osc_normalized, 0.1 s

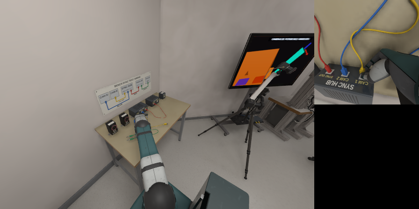R 717 -525 38, 73 -67 -11, -1 15 -99, 1, tips 16 35 124, 16 57 125, 6 45 64. Base. Head -53 34. Camera -8 102 826, 50 -67 -56, -80 -60 0

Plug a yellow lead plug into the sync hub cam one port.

[0.008, 0.012, 0.003, 0.000, 0.000, 0.000, 1.00, 0.000, 0.000, 0.000, 0.000, 0.000, 0.000, 0.000, 0.000, 0.000, 0.000, 0.000, 0.000, 0.000, 0.000]
